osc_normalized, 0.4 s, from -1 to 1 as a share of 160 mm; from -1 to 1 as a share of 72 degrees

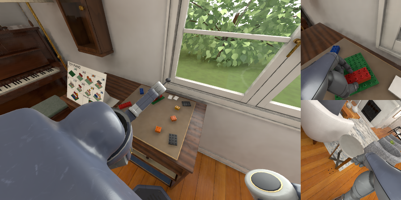R 365 -417 1015, 2 -1 -100, -65 -76 -1, 96, tips 15 -12 123, 21 106 124, 4 106 125, -13 107 122, -28 104 102. L 542 496 825, 39 -2 -92, -6 -100 0, 14, tips 15 -26 124, 15 -66 125, 6 -45 63, -10 -42 56, -22 -42 51. Base. Head 48 43. Camera 89 63 1369, 49 55 -68, 75 -67 0

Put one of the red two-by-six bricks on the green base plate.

[0.000, 0.000, 0.000, 0.000, 0.000, 0.000, -1.00, 0.000, 0.000, 0.000, 0.000, 0.000, 0.000, 0.000, 0.000, 0.000, 0.000, 0.000, 0.000, 0.000, 0.000, 0.000, 0.010, -0.010, -0.003, 0.000, 0.000, 0.000, 0.99, 0.000, 0.000, 0.000, 0.000, 0.000, 0.000, 0.000, 0.000, 0.000, 0.000, 0.000, 0.000, 0.000, 0.000, 0.000, 0.000, 0.000, 0.000, 0.000, 0.000]
